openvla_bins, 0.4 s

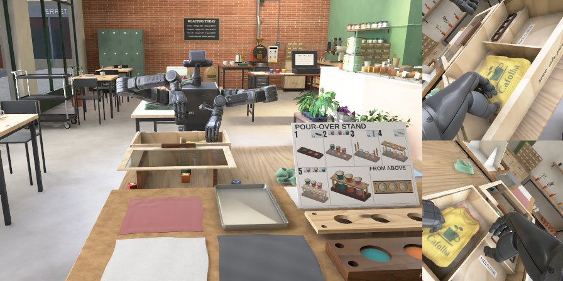R -147 -122 1916, 1 97 26, 36 24 -90, 34, tips 15 22 124, 21 71 125, 4 72 125, -12 72 122, -28 74 109. L -4 1 2031, 0 97 26, 36 -24 90, 15, tips 15 -32 124, 21 -62 125, 4 -63 125, -13 -63 122, -28 -65 110. Base. Camera 1391, 0 -97 -26

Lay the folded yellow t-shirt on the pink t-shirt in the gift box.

128 128 128 128 128 128 91 128 128 128 128 128 128 128 128 128 128 128 128 128 128 128 128 130 129 128 128 128 42 128 128 128 128 128 128 128 128 128 128 128 128 128 128 128 128 128 128
